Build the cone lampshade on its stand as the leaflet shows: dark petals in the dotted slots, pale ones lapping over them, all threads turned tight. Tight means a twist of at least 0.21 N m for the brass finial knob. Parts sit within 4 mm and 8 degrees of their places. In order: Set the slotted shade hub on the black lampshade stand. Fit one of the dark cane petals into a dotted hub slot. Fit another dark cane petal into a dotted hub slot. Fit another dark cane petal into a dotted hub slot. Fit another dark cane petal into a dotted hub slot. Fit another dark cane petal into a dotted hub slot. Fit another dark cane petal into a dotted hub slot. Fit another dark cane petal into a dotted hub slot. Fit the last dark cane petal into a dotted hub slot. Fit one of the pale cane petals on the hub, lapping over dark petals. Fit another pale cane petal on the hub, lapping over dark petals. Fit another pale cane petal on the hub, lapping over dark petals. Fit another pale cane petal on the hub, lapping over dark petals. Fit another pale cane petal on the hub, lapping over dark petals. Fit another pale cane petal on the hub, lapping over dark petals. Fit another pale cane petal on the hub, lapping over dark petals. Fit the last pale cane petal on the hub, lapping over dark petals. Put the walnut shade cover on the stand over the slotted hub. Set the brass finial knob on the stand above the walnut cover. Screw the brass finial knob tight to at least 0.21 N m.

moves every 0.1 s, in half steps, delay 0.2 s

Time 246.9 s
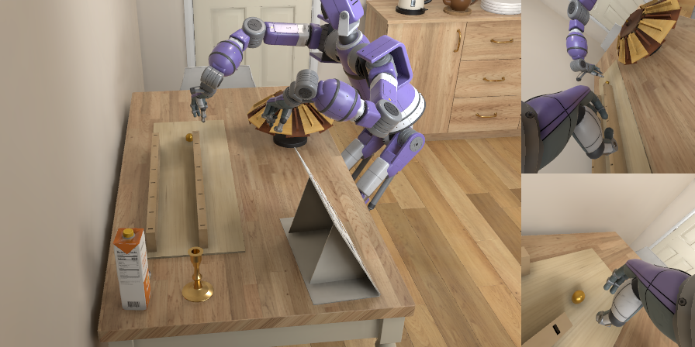C530 R436761807502600501446500584043t515518624i523576626m506577625r490540566e493689840 L510719697464592484541500409010t517471606i518435608m506456574r490459565e597706693

R486524498498496502500
hold
R500504498
hold
hold
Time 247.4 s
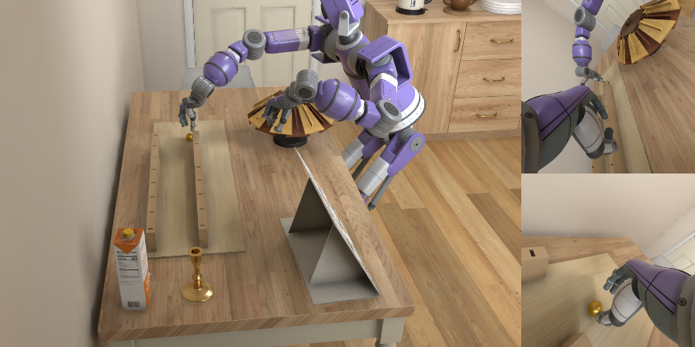C530 R429768806501600500440501580043t515518624i523576626m506577625r490540566e493694837 L510719697464592484541500409010t517471606i518435608m506456574r490459565e597706693

hold
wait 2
R500518502
R502538502500498502500
R502548500
R500544498t500503500i500497500m500498500e505540491
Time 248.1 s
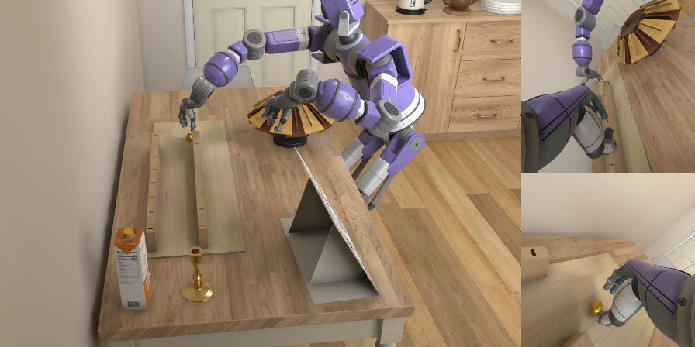C530 R429771806500600500440500580043t515518624i523576626m506577625r490540566e494697837 L510719697464592484541500409010t517471606i518435608m506456574r490459565e597706693

R500534500i500498500m500499500
R500522500t500507499i500497499m500497499r500500498
R500512500500500500500t500504500i500496500m500496500r499500500
R500506500t500504500i500496500r500500501
R500502500t500503500i500496500m500496500r500500501
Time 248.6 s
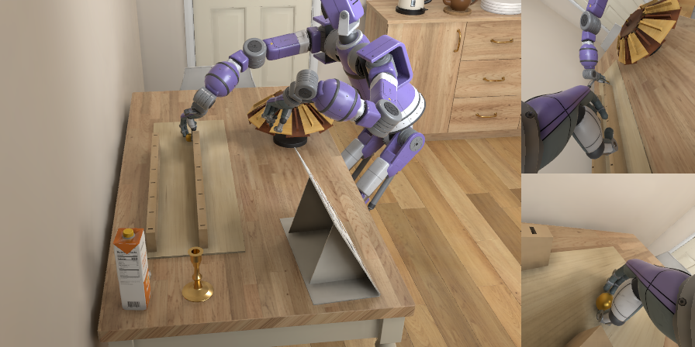C530 R429780806500600500440500580036t515523624i523573625m506574625r490540565e495703835 L510719697464592484541500409010t517471606i518435608m506456574r490459565e597706693

Rt500504500i500495500m500496500
Rt500499500m500496500
R500500500t499500500i500501500m500501500
Rt500505499i500499500m500500499r500500499
Rt500507498i500498499m500499499r500500497
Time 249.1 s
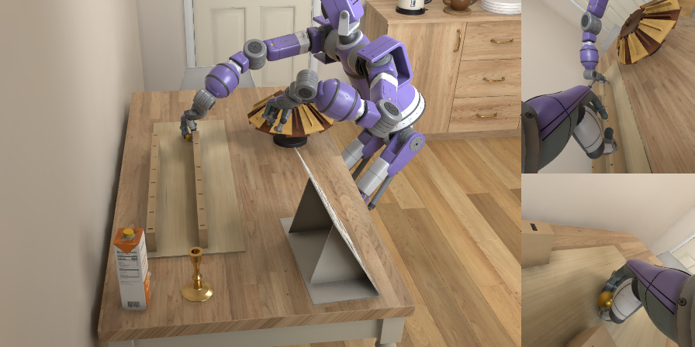C530 R429780806500600500440500580028t515524624i523567625m506568625r490540566e495704835 L510719697464592484541500409010t517471606i518435608m506456574r490459565e597706693

R500494500
R504460501500498500500i500497499m500498500r500500497
R512422498500494500500t501506499r500500497
R534400495500480500500t501507499i499496499m500496499e483420563
R555398492500468500500t501509499i499495499m500495499r500500497
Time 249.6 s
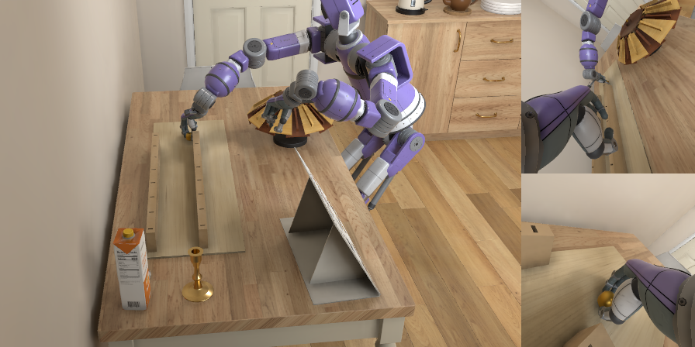C530 R430775806499600500439500579026t515527624i524567625m506569625r490540562e493697839 L510719696464592484541500409010t517471606i518435608m506456574r490459565e597706693

R571402490500458500500t501510498i499494499
R585410486500450498500t501512497m500495498r500501497
R595410485502446498500i499493498m500494498
R595414485502448498500t501513497i499492498m500493498r500501498
R597416484500448498500r500501499
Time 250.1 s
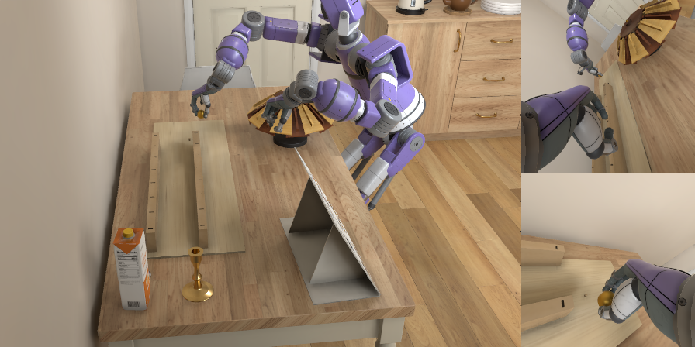C530 R448749803499600500415499552025t515528624i523567625m506568625r490541558e493675860 L510719697464592484541500409010t517471606i518435608m506456574r490459565e597706693

R597418484500448498500
R597420484502450498500r500501499
R595424483502452498500
R579440485500460498500e512486529
R559458490500470498500e507496519
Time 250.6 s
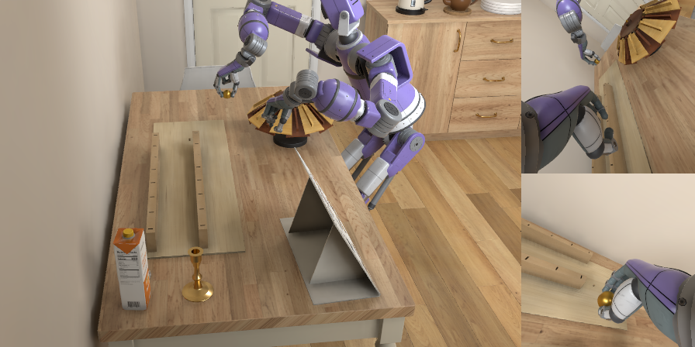C530 R474726799499600500400499507024t515527624i523566625m507567625r490542556e499662873 L510719697464592484541500409010t517471606i518435608m506456574r490459565e597706693

R534478495500482498500
R512492496
hold
hold
Ri499494499m499494498r500501500
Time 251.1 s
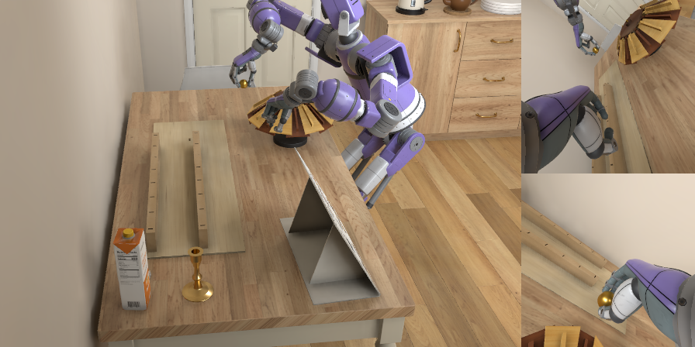C530 R485719797499600499401499488024t515527624i523566625m507567625r490543556e500662876 L510719697464592484541500409010t517471606i518435608m506456574r490459565e597706693

B493500500
B480500500
B465500500
Rt501511497m500495498 B452501501
Ri500494498 B443501501
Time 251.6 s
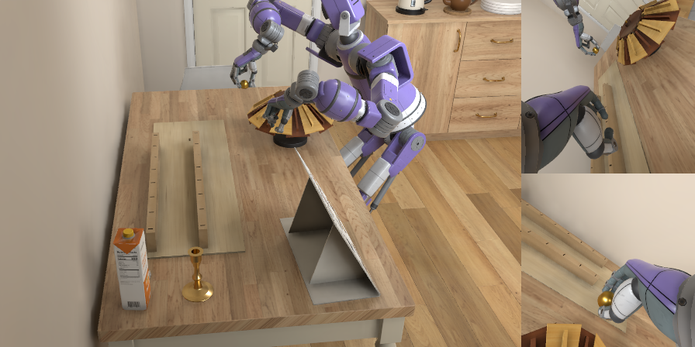C530 R489720799500600500401500488024t515528624i523567626m506567625r490543556e507662879 L514719698465592485541500409010t517471606i518435608m506456574r490459565e604706696

R504496501t500510497 B441500501
B444500500
Rt501513497m500494498 B450500500
Rt501514497 B460500500
B474500501
